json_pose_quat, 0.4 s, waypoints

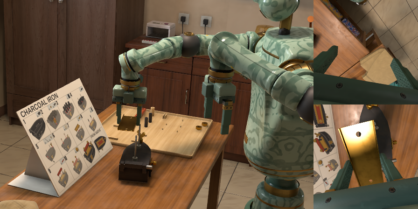R 571 33 973, 0 2 -100, -100 8 0, 56. L 315 363 1117, -1 -1 -100, -30 96 -1, 110. Base. Camera 499 1714 1635, -1 -94 -33, -100 -1 6
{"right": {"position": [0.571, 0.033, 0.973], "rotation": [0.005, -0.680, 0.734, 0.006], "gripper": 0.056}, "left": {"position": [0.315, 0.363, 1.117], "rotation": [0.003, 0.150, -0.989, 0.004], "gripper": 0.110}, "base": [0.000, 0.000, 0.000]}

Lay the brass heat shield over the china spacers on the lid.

{"right": {"position": [0.536, 0.037, 0.961], "rotation": [-0.006, -0.682, 0.731, 0.016], "gripper": 0.048}}
